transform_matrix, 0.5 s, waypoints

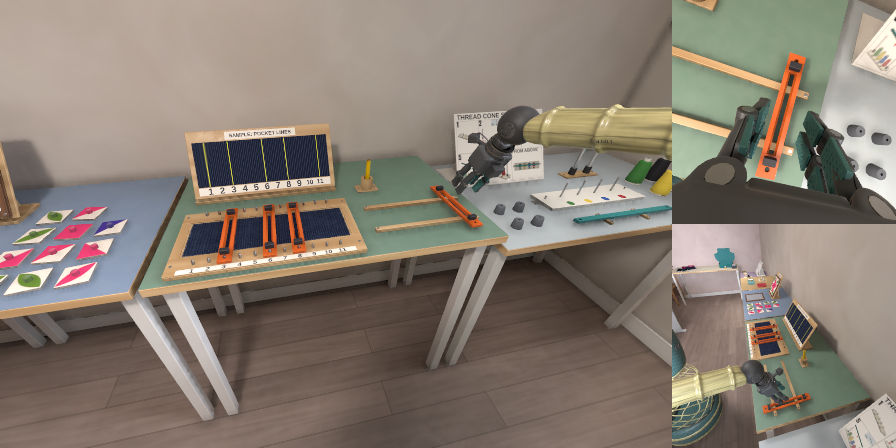R 824 -542 109, 46 3 -89, 7 -100 0, 46. Base. Camera 137 -16 513, 80 -14 -59, -17 -99 0
matrix: 0.887 0.069 0.456 0.824 0.060 -0.998 0.034 -0.542 0.458 -0.002 -0.889 0.109; gripper: 0.046
base: 0.000 0.000 0.000

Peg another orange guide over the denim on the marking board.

matrix: 0.889 0.068 0.453 0.869 0.063 -0.998 0.028 -0.539 0.454 0.004 -0.891 0.065
